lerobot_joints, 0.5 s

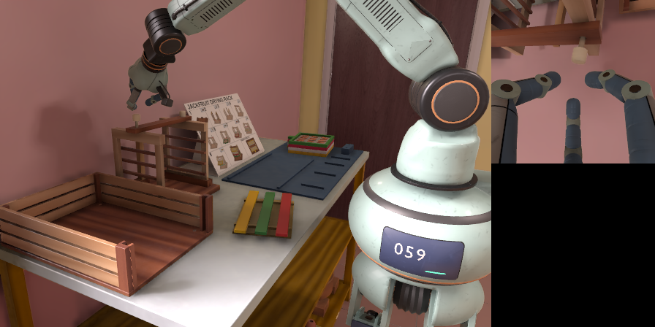R joints 74 38 84 -59 34 19, 73 -718 1116, -35 -67 -65, 73 -63 25, 32, tips 0 -24 146, 21 12 147, -21 12 147. Torso joints 318. Base. Camera 839 -10 1253, -85 -43 -30, -46 89 2
{"j1.pos": 73.7, "j2.pos": 37.5, "j3.pos": 84.0, "j4.pos": -59.1, "j5.pos": 34.1, "j6.pos": 18.8, "grip.pos": 23, "thumb_x.pos": 0.0, "thumb_y.pos": -24.4, "thumb_z.pos": 146.3, "index_x.pos": 20.6, "index_y.pos": 12.0, "index_z.pos": 146.7, "middle_x.pos": -20.5, "middle_y.pos": 12.1, "middle_z.pos": 146.9, "t1.pos": 318.4, "forward.pos": 0.0, "left.pos": 0.0, "turn_left.pos": 0.0}

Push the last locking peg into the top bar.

{"j1.pos": 79.9, "j2.pos": 41.4, "j3.pos": 66.5, "j4.pos": -15.5, "j5.pos": 46.1, "j6.pos": -31.9, "grip.pos": 23, "thumb_x.pos": 0.0, "thumb_y.pos": -24.5, "thumb_z.pos": 146.2, "index_x.pos": 21.3, "index_y.pos": 12.2, "index_z.pos": 146.5, "middle_x.pos": -21.4, "middle_y.pos": 12.1, "middle_z.pos": 146.5, "t1.pos": 318.4, "forward.pos": -0.1, "left.pos": 0.0, "turn_left.pos": 0.0}
